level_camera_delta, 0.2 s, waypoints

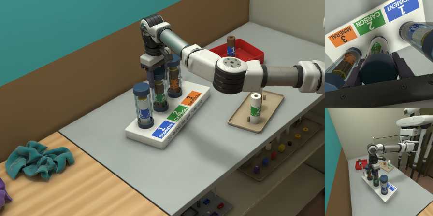R -92 933 1449, 0 100 1, -67 1 -74, 58. Base. Camera 1949, -5 59 81, 100 8 0

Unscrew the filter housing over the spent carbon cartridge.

R499500499500430499490 B501500500
